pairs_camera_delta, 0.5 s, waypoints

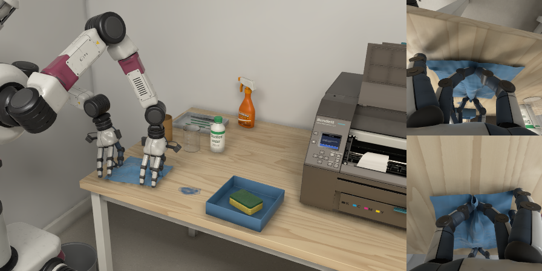R -165 134 1596, -1 91 42, -36 39 -85, 0, tips 0 -9 146, 23 78 145, 0 7 148, -23 77 145. L -318 106 1647, 27 91 30, 36 -39 85, 0, tips 0 11 145, 23 -90 139, 0 -7 146, -23 -94 136. Camera 807, 2 -91 -42

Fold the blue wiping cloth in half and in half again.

R: position x=-18 y=-5 z=+5 rotation rx=-0.1 ry=-0.1 rz=+0.1 thumb thumb_x=+0 thumb_y=+15 thumb_z=-7 index index_x=+0 index_y=+0 index_z=+0 middle middle_x=+0 middle_y=-23 middle_z=-11 ring ring_x=+0 ring_y=+1 ring_z=+0 | L: position x=-23 y=-25 z=-1 rotation rx=+3.0 ry=-3.9 rz=+8.6 grip=+33 thumb thumb_x=+0 thumb_y=+16 thumb_z=+0 index index_x=+0 index_y=-13 index_z=-10 middle middle_x=+0 middle_y=-18 middle_z=+1 ring ring_x=+0 ring_y=-9 ring_z=-8
